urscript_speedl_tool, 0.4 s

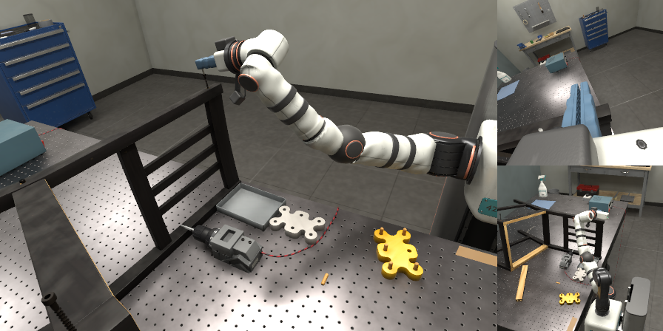R -135 236 797, -75 23 62, 63 1 77, 3. Camera 627, -5 56 82, 100 10 0

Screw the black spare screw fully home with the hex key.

speedl(in_tool([0.002, -0.001, 0.002, -0.18, 0.01, 0.00]), a=5)
rq_move(255)
